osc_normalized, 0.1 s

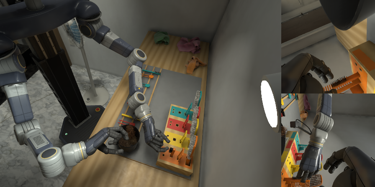R 625 -96 252, 72 51 -47, -37 86 35, 34, tips 15 22 124, 23 71 125, 6 71 125, -10 41 66, -21 39 60. L 738 55 158, 89 32 -34, -33 94 3, 20, tips 15 -29 125, 22 -64 125, 4 -64 125, -10 -40 67, -21 -39 60. Base. Camera 815 -242 850, -40 49 -78, 75 66 4

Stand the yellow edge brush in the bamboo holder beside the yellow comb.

[0.000, 0.000, 0.000, 0.000, 0.000, 0.000, 0.29, 0.000, 0.000, 0.000, 0.000, 0.000, 0.000, 0.000, 0.000, 0.000, 0.000, 0.000, 0.000, 0.000, 0.000, 0.000, -0.101, 0.035, 0.006, -0.048, 0.145, 0.008, 0.58, 0.000, 0.000, 0.000, 0.000, 0.000, 0.000, 0.008, -0.001, 0.001, 0.000, 0.000, 0.000, 0.000, 0.000, 0.000, 0.000, 0.000, 0.000]
